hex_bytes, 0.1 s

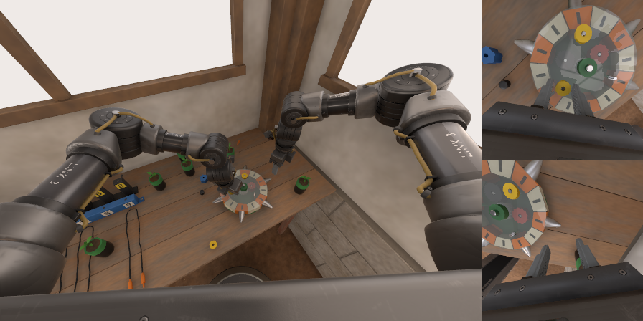R 159 550 422, 0 100 0, 60 0 80, 50. L -43 610 346, 11 97 21, 89 0 -46, 36. Base. Head -3 50. Camera 1522, 0 77 64, 100 0 0

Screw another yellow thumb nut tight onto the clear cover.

8008008008008008008B98067FA8098187B17919EA800800800800800
